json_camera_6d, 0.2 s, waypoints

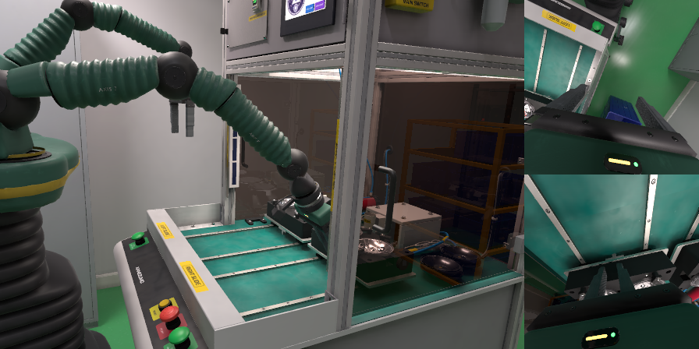R 180 188 956, 43 81 41, -43 -21 88, 24. L -275 -149 1302, -4 98 21, -59 -19 79, 110. Base. Camera 460, 3 -98 -21
{"right": {"position": [0.180, 0.188, 0.956], "rotation": [-0.794, 0.551, -0.257, -0.432, -0.215, 0.876], "gripper": 0.024}, "left": {"position": [-0.275, -0.149, 1.302], "rotation": [-0.810, 0.098, -0.579, -0.586, -0.194, 0.787], "gripper": 0.110}, "base": [0.000, 0.000, 0.000]}

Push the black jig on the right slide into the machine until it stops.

{"right": {"position": [0.161, 0.182, 0.944], "rotation": [-0.786, 0.565, -0.249, -0.431, -0.212, 0.877], "gripper": 0.024}, "left": {"position": [-0.273, -0.148, 1.303], "rotation": [-0.810, 0.097, -0.579, -0.586, -0.193, 0.787], "gripper": 0.110}, "base": [0.000, 0.000, 0.000]}
